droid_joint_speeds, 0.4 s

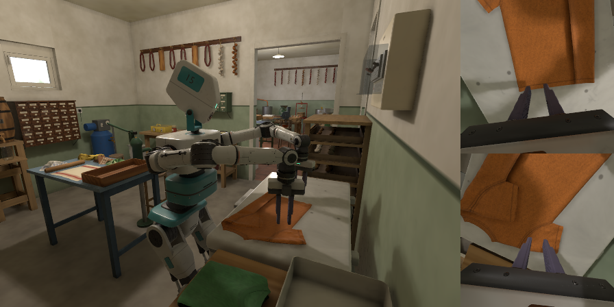R joints 106 17 -108 66 -71 84 -66, 566 -113 921, 0 0 -100, 93 37 0, 30. L joints 106 30 -107 74 -75 86 -59, 557 198 921, 0 0 -100, -98 18 0, 34. Torso joints 302. Base. Camera 764 -909 1388, -46 85 -24, 88 48 -1

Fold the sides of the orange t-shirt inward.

[-0.10, -0.21, 0.01, -0.43, 0.00, 0.04, -0.20, 0.77, -0.06, -0.10, 0.01, -0.22, -0.01, 0.00, -0.11, 0.73, 0.000, 0.000, 0.000, 0.000]
